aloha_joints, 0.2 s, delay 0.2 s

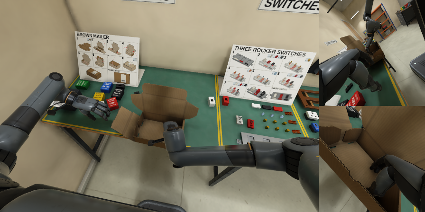R joints 50 33 -97 103 7 -68 97, 460 30 839, 1 -3 -100, 98 19 1, 66, tips 16 6 124, 27 88 125, 6 88 125, -16 88 121. L joints 12 53 -6 74 111 -92 -95, 465 371 911, 0 -36 -93, -2 93 -36, 64, tips 17 -4 125, 27 -84 125, 6 -85 125, -16 -83 121. Torso joints 765. Base. Head 10 52. Camera 122 14 1513, 61 11 -79, 17 -98 0
[0.202, 0.921, -0.100, 1.298, 1.938, -1.611, -1.650, 0.67, 0.017, -0.004, 0.125, 0.027, -0.084, 0.125, 0.006, -0.085, 0.125, -0.016, -0.083, 0.121, 0.874, 0.571, -1.686, 1.794, 0.123, -1.183, 1.698, 0.68, 0.016, 0.006, 0.124, 0.027, 0.088, 0.125, 0.006, 0.088, 0.125, -0.016, 0.088, 0.121, 0.765, 0.000, 0.000, 0.000, 0.175, 0.907]

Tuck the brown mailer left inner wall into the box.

[0.300, 0.874, -0.115, 1.144, 1.951, -1.682, -1.711, 0.50, 0.017, -0.013, 0.124, 0.027, -0.077, 0.124, 0.006, -0.078, 0.125, -0.016, -0.078, 0.121, 0.872, 0.562, -1.694, 1.774, 0.167, -1.176, 1.678, 0.53, 0.018, 0.004, 0.124, 0.026, 0.076, 0.125, 0.006, 0.088, 0.125, -0.016, 0.088, 0.121, 0.765, 0.000, 0.000, 0.000, 0.175, 0.906]
